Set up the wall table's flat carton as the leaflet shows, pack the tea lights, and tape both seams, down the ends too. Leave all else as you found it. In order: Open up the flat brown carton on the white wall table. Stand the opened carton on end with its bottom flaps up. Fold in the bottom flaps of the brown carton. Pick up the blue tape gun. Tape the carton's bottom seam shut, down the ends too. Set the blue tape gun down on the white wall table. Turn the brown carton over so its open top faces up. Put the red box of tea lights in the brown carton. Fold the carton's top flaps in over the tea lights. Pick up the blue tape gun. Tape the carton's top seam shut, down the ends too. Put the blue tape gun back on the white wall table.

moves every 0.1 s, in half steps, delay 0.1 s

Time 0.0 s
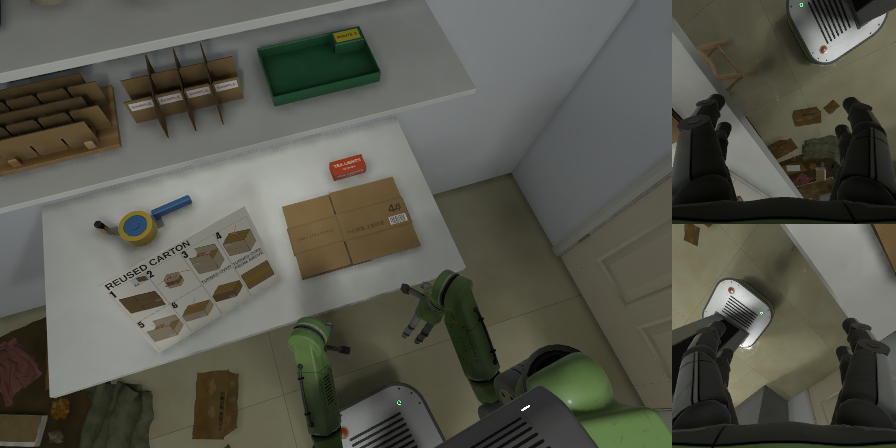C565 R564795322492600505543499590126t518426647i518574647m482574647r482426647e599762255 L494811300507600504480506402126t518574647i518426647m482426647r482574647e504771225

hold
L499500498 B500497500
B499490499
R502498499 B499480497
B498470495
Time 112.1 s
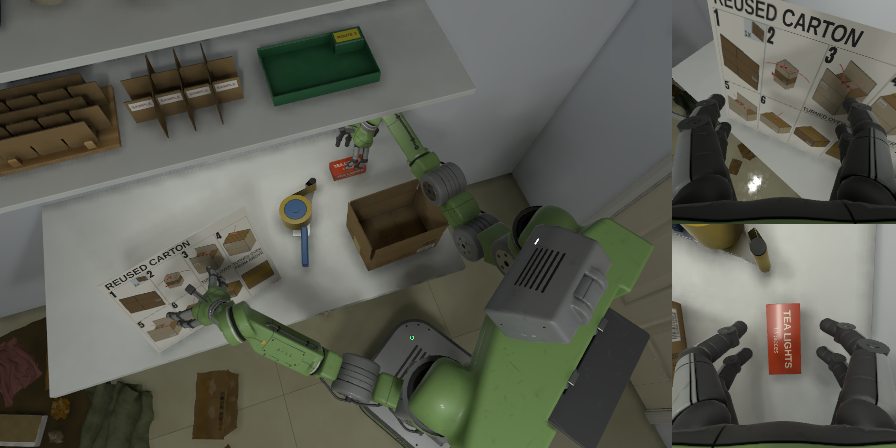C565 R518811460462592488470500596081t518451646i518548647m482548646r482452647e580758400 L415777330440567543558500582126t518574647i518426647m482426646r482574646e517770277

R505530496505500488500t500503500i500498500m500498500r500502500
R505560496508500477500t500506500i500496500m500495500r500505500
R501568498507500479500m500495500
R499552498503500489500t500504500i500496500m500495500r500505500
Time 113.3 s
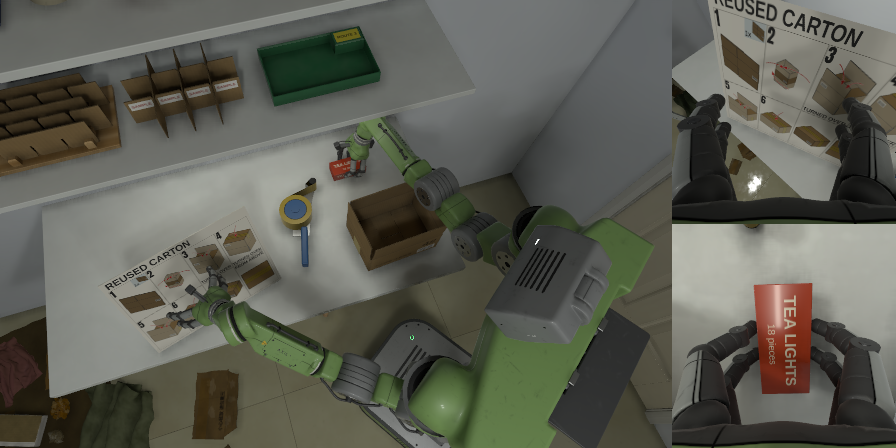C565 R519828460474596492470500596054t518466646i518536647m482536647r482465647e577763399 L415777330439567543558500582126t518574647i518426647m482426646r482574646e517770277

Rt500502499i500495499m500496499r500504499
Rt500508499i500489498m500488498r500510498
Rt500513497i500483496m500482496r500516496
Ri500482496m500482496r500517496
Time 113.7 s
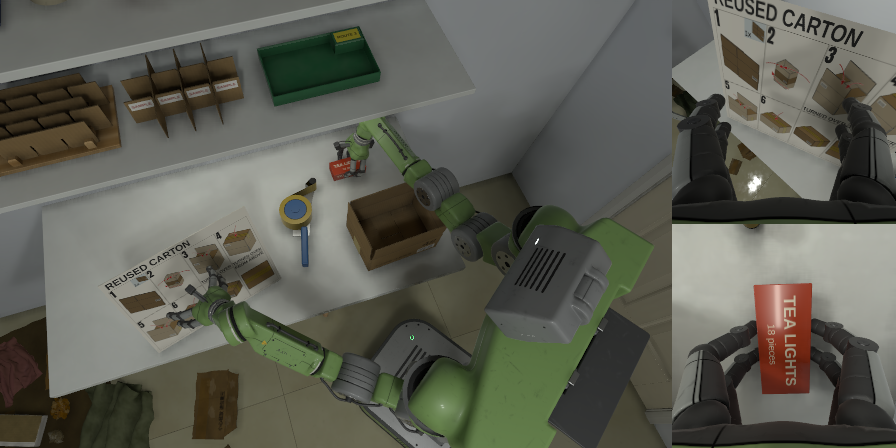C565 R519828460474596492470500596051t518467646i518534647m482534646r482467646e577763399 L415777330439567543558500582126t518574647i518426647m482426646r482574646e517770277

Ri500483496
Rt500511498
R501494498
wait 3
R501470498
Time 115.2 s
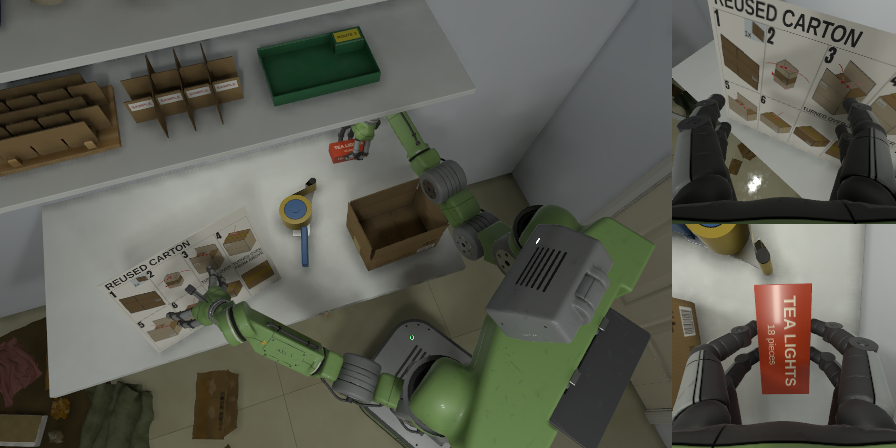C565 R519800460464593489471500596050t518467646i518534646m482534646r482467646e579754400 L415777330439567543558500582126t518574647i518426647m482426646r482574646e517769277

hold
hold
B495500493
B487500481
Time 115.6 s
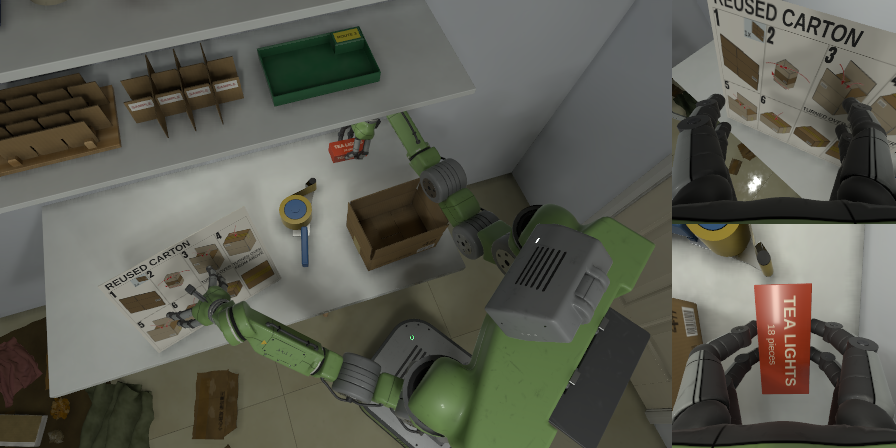C565 R519800460465593489471500596050t518467646i518534646m482534646r482467646e579754400 L415777330440567543558500582126t518574647i518426647m482426646r482574646e517769277

B478501466
L509492495 B469501452
B461502441
B455502432
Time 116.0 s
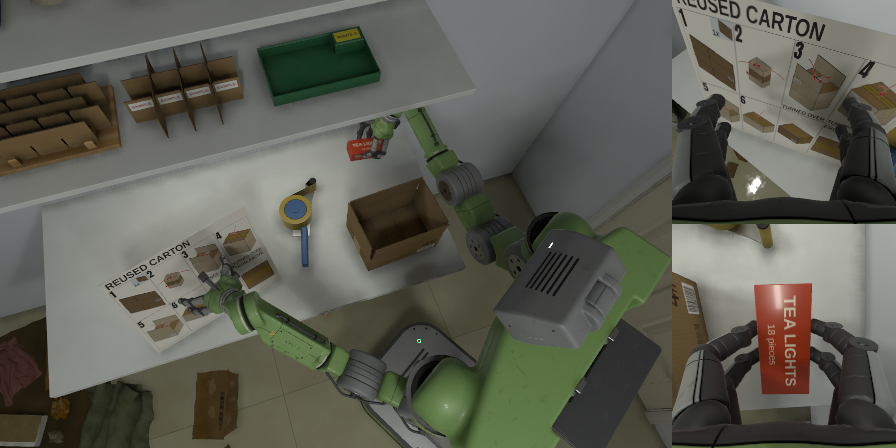C565 R539801461464593492479501598050t518467646i518534646m482534646r482467646e595754396 L424777340444567548564500576126t518574647i518426647m482426646r482574646e523769279

R503496495501500502500 B451503425
B449504421
B449504421
B450504423
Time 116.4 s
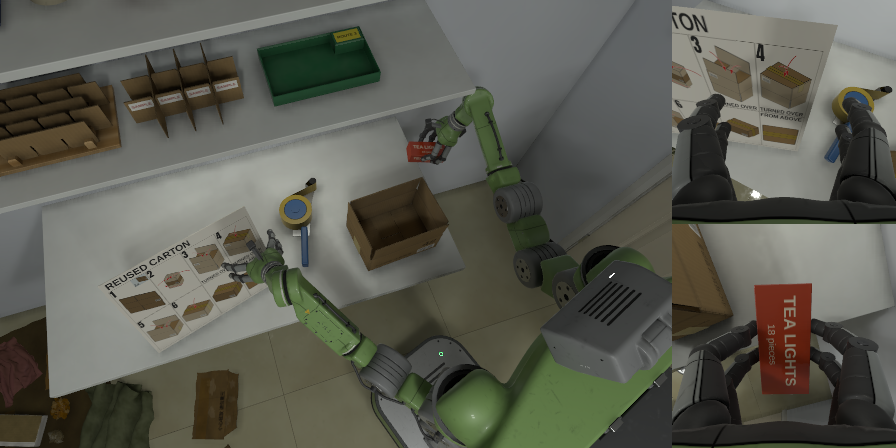C565 R590800455462593499499500600050t518467646i518534646m482534646r482467646e631754381 L453777361454567558579500562126t518574647i518426647m482426646r482574646e536769281

B453503427
B457503434
B464502444
B472501455
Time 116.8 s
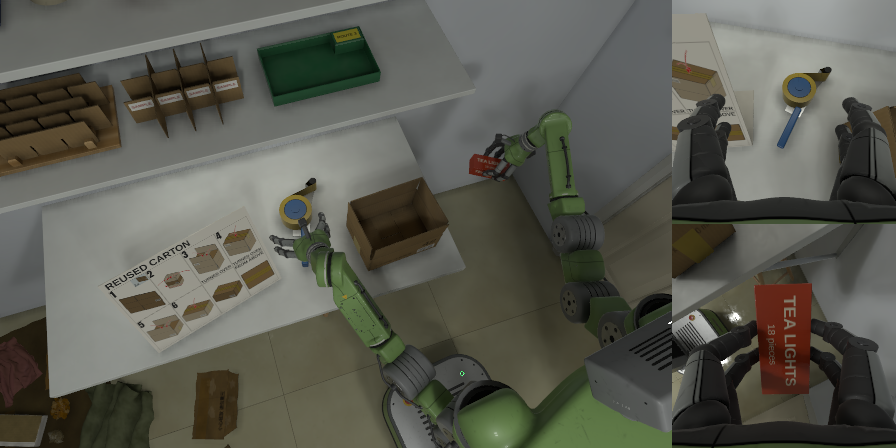C565 R638800439463592507520500598050t518467646i518534646m482534646r482467646e662754358 L485777375467567567590500544126t518574647i518426647m482426646r482574646e549769280

B480501469
R497500503499500498500 B489500483
R496500501
hold
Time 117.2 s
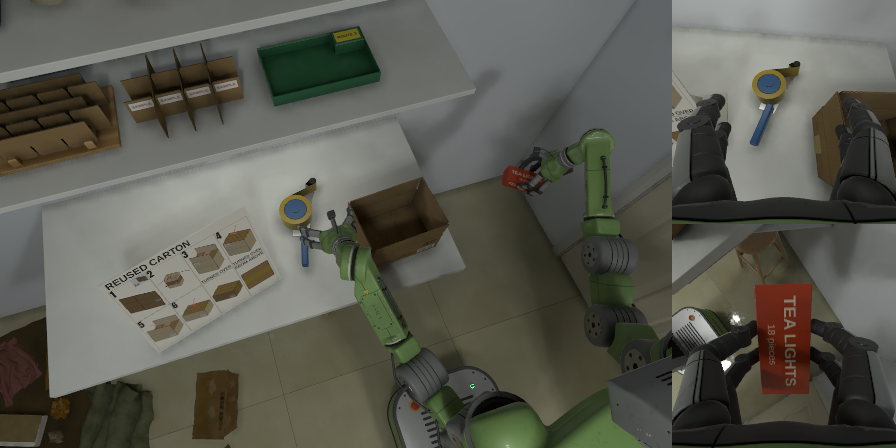C565 R659800428464593511530500596050t518467646i518534646m482534646r482467646e675754346 L500777380474567569594500535126t518574647i518426647m482426646r482574646e555769279

hold
hold
hold
hold
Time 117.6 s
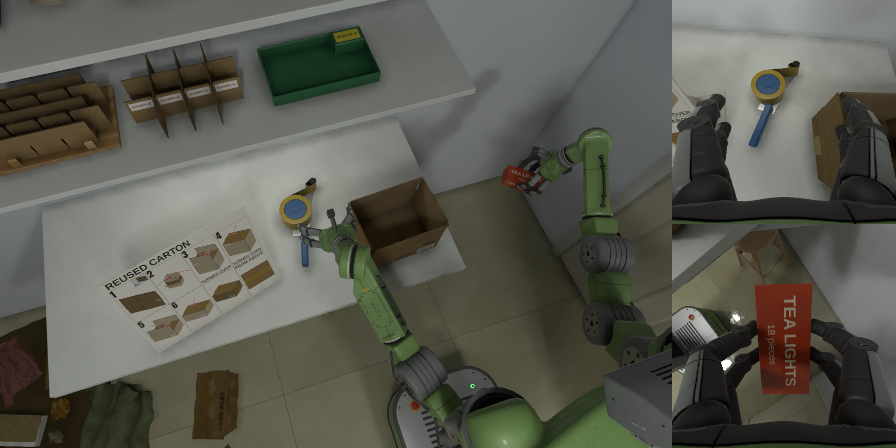C565 R659801429464593511530501596050t518467646i518534646m482534646r482467646e675754345 L500778381474567569594500535126t518574647i518426647m482426646r482574646e555769279

hold
hold
R491496498
R455480494498498501500
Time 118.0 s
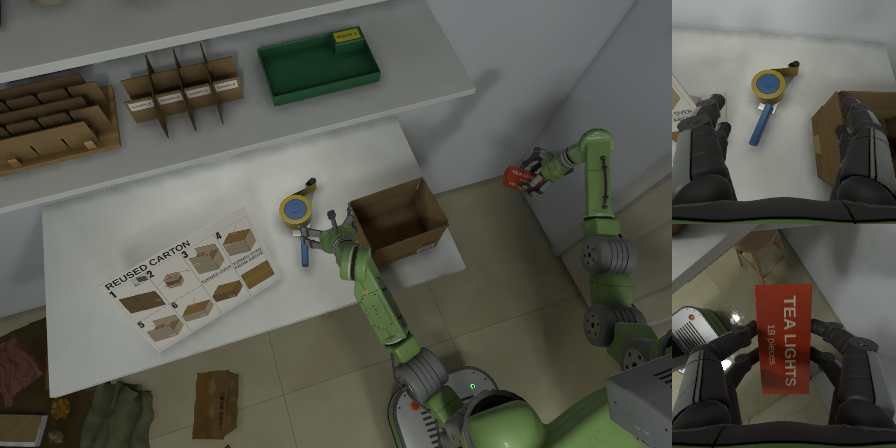C565 R659800429464593511530500596050t518467646i518534646m482534646r482467646e675754345 L500777380474567569594500535126t518574647i518426647m482426646r482574646e555769279

R415462487498494501500
R389450482500494500500
R386450479501494502500
R388450478503496503500
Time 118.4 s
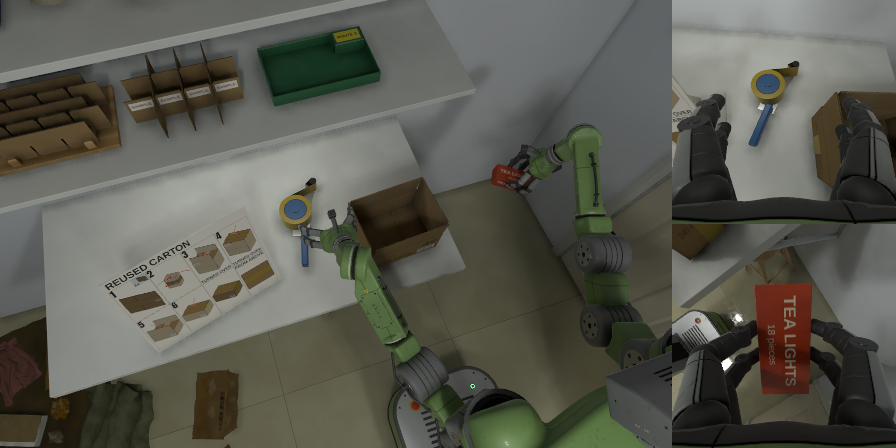C565 R645795427464593509527501596050t518467646i518534646m482534646r482467646e669751345 L500777380474567569594500535126t518574647i518426647m482426646r482574646e555769279

R391450477503496503500
R392452473503496503500e449488490
R392452471504496505500e451490489
R391454467504498505500e451490487
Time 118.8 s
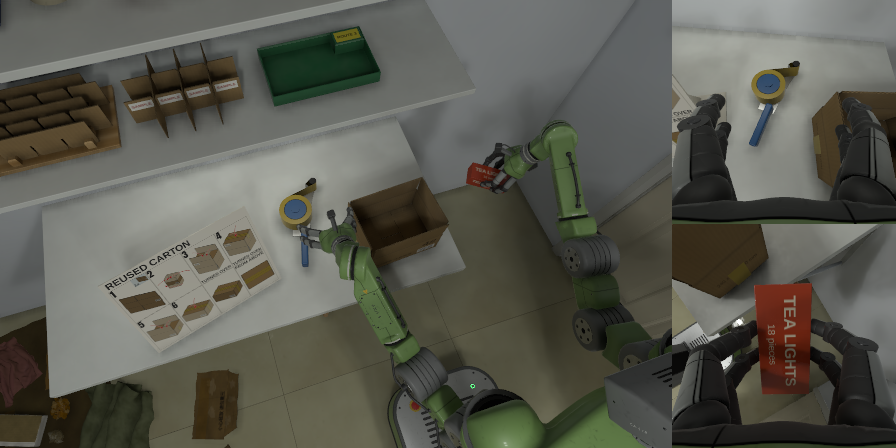C565 R622785422462592510524500597050t518467646i518534646m482534646r482467646e659747342 L500777380474567569594500535126t518574647i518426647m482426646r482574646e555769279

R390454465504498505500
R391460462504498505500
R391462462504498505500
R391464461e448492492 Le499498502
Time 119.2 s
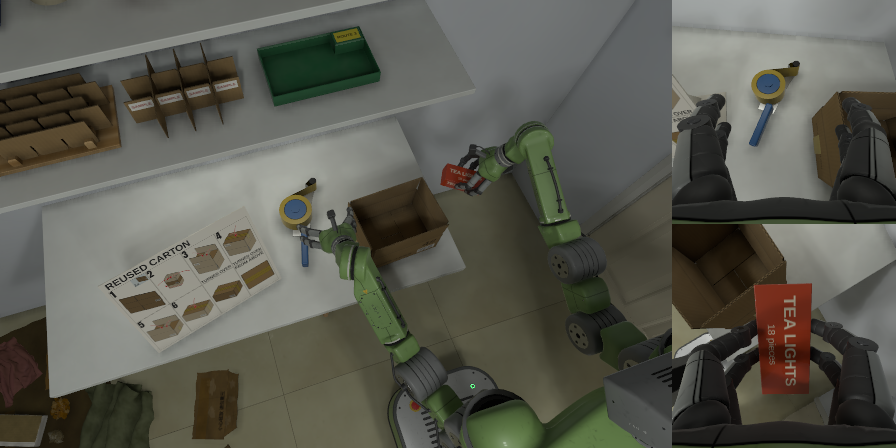C565 R599777416459591512523498597050t518467646i518534646m482534646r482467646e648745339 L500777380474567569594500535126t518574647i518426647m482426646r482574646e555769279

R390466459501500504500
R391474454499500504500
R393478454499500504500
R392484450499500504500
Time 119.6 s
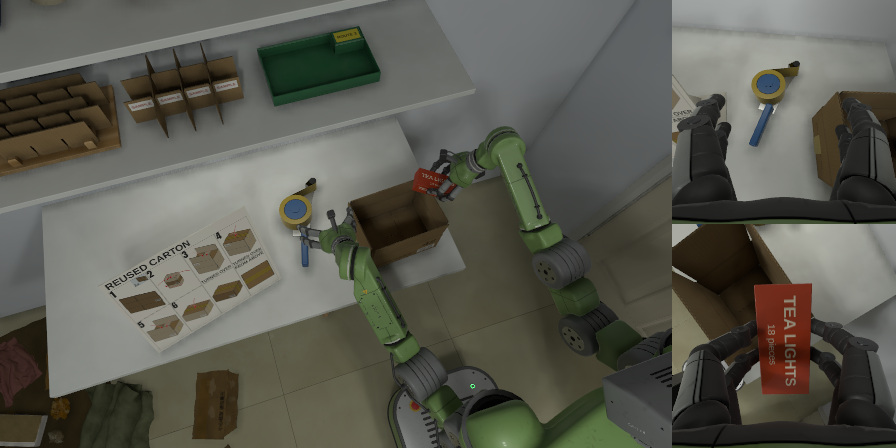C565 R576771408457590512523498597050t518467646i518534646m482534646r482467646e638742336 L500777380474567569594500535126t518574647i518426647m482426646r482574646e555769279

R396492451499502504500
R415510458499504504500
R442532471499504502500
R471564485498504499500
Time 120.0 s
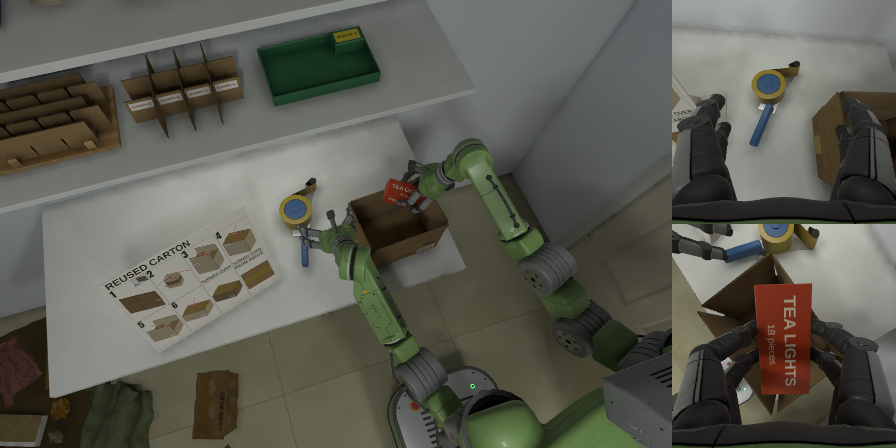C565 R555770398455589512524499597050t518467646i518534646m482534646r482467646e627740332 L500777380474567569594500535126t518574647i518426647m482426646r482574646e555769279

R492588494496502493500
R503602497496500487500
R502600499498500484500
R501600498497500482500
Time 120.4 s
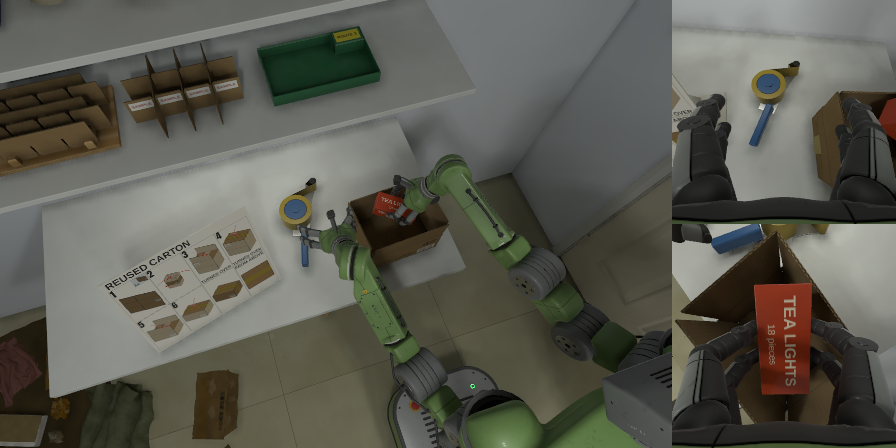C565 R551787396460591510526501597050t518467646i518534646m482534646r482467646e624746332 L500777380474567569594500535126t518574647i518426647m482426646r482574646e555769279

R501600498495500483500
R503600497496500487500
R503596497497500490500
R503588497
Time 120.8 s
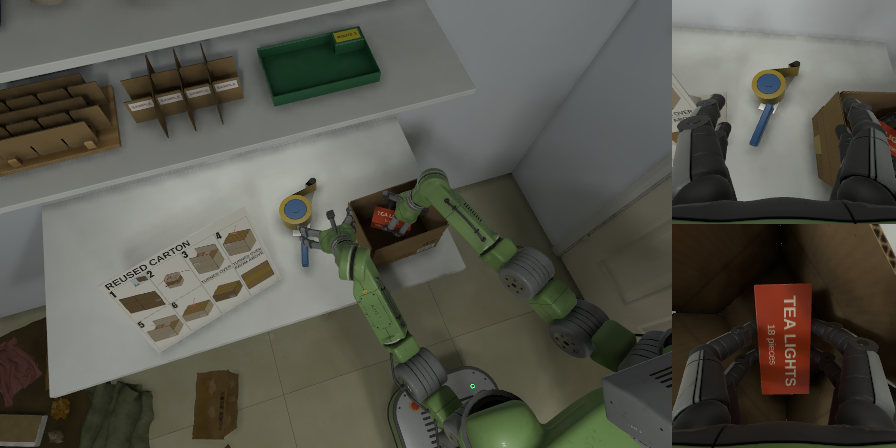C565 R551808396471596507525501597050t518467646i518534646m482534646r482467646e620750333 L500777380474567569594500535126t518574647i518426647m482426646r482574646e555769279

R504572499502500499500
R506554498
R503536497
R503516497
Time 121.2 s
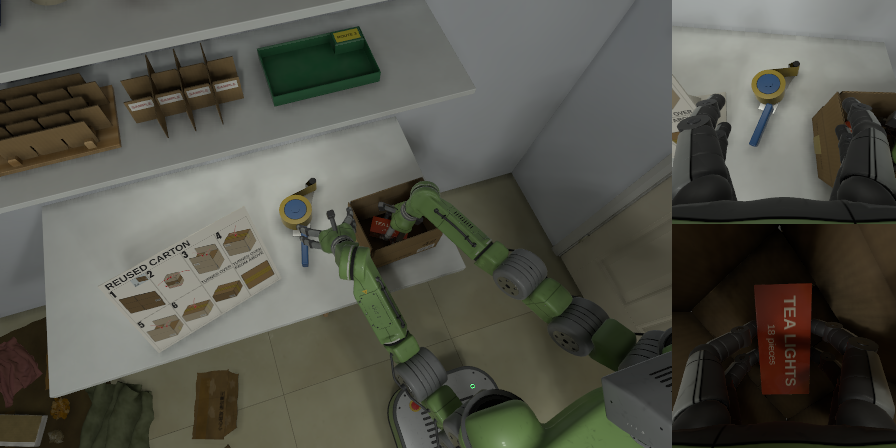C565 R551824396474596507525500597050t518467646i518534646m482534646r482467646e619755334 L500777380474567569594500535126t518574647i518426647m482426646r482574646e555769279

hold
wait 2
Rt500506499i500492499m500492499r500508499
R503496497t500501500i500499500m500499500r500501500
R503494497t500499500i500501500m500501500r500499500
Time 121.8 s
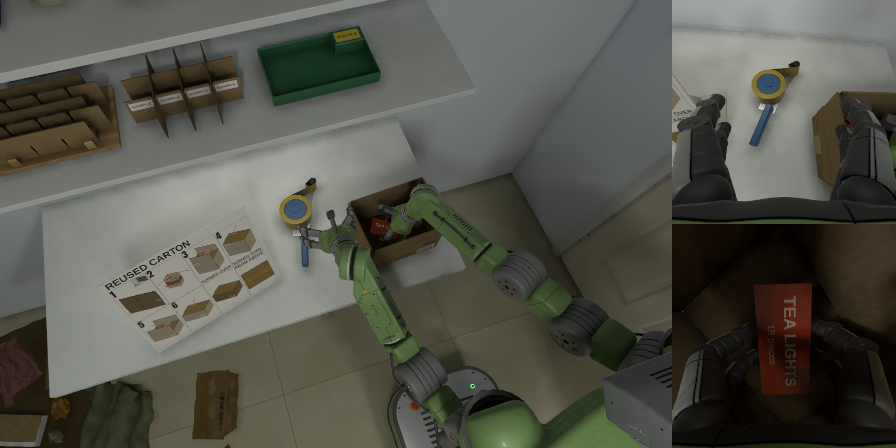C565 R551826396473596507525500597051t518467646i518534647m482534646r482467646e619756334 L500777380474567569594500535126t518574647i518426647m482426646r482574646e555769279

R503486497t500498500i500501500m500501500r500499500
R503450497t500498500i500501500m500501500r500498500e502496499 Le499498502
R503410497t500498500i500502500m500502500r500498500e502482499
R504388499501500504500t500492500i500508500m500508500r500491500
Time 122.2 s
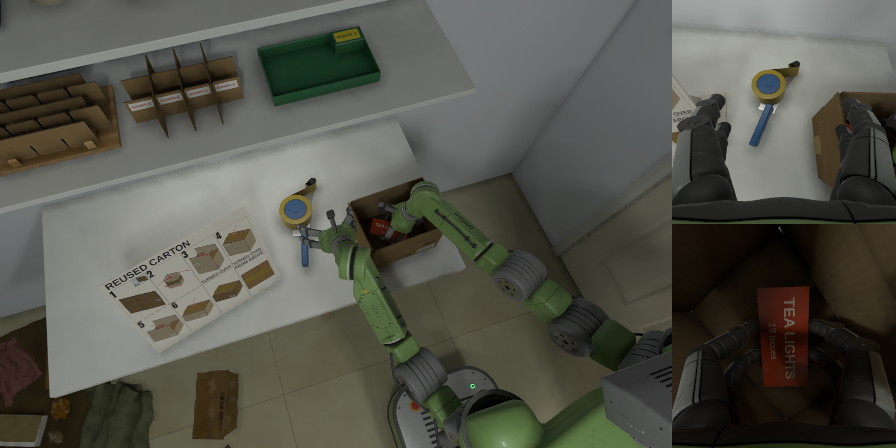C565 R551820397473596507525500597055t518465646i518536647m482536646r482465647e619756334 L500777380474567569594500535126t518574647i518426647m482426646r482574646e555769279

R505386496503500510500t500487500i500513500m500513500r500487500
R505388496504500513500t500483500i500517500m500517500r500483500
R506388498503500518500t500483500i500518500m500518500r500482500 L509498502e500506506
R504388499504500520500t500485500i500518500m500518500r500482500 L538496518
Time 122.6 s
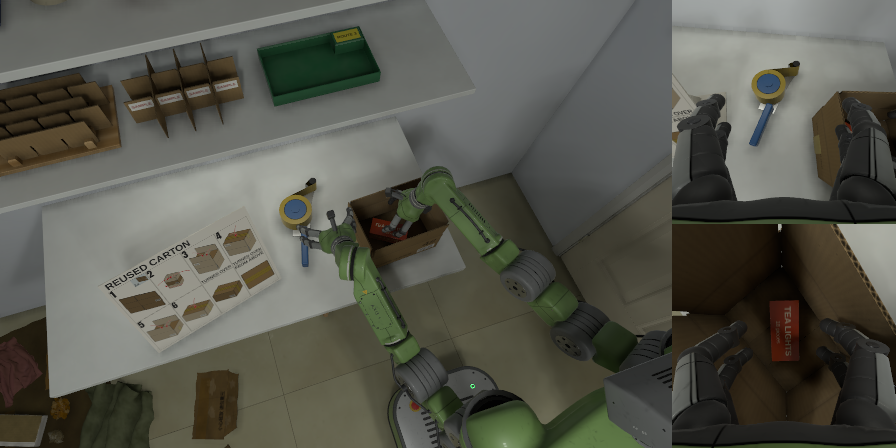C565 R551797396466594509526499597087t518448647i518551647m482551647r482449647e621751332 L500777380474567570594500535126t518574647i518426647m482426646r482574646e555768278

R510396499506504519500t500482500i500518500m500518500r500482500 L572496533
R536420502511522518500t500488501i500514500m500514500r500485500 L594492544
R570450505513544517500i500508499 L598494545
R596470508513550517500t500495500 L598494545
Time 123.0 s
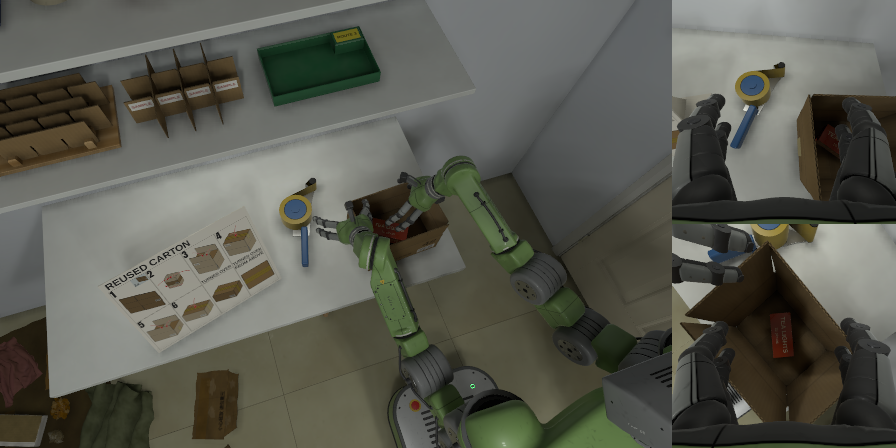C565 R555779397456588519535498594126t518429647i518573647m482573647r482427647e627749330 L514777387474567569594500535126t518574647i518426647m482426646r482574646e559769280

R609478510513548515500t500497499 L596494543
R613484509512546513500r500501500 L594496546
R608486506510546514500 L590498545
R590494501509546516500 L580506539502502499500
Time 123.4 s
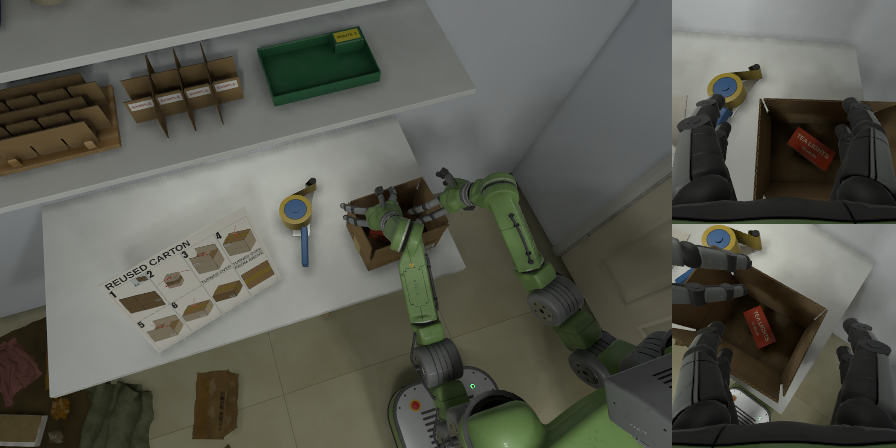C565 R576774400456580542565496576126t518426647i518574646m482574647r482426647e640761320 L533776397474567569594500535126t518574647i518426647m482426646r482574646e565768285

R566502498506544515500 L565516529
R537506498503528510500 L545530520
R512502499501512504500 L529538515
L514530506
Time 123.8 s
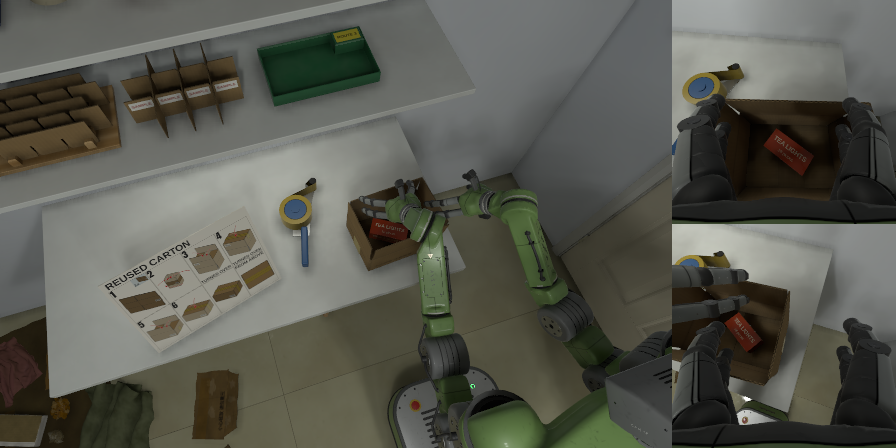C565 R588774400461574554581500558126t518426647i518574646m482574647r482426647e647768311 L545780403474567570594500535126t518574647i518426647m482426646r482574646e570768289

hold
hold
hold
L501498498
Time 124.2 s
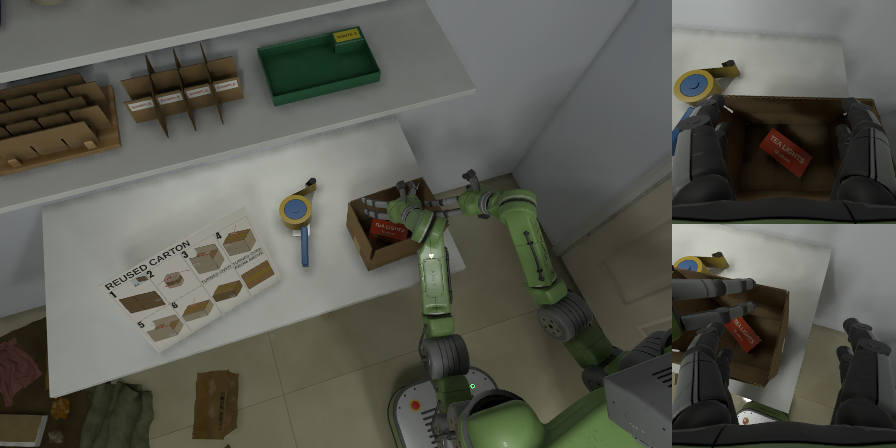C565 R588774401461574555582500558126t518426647i518574646m482574647r482426647e647769311 L546783404475567570594500534126t518574647i518426647m482426646r482574646e570770289

hold
R501500498
R502502499
hold
hold
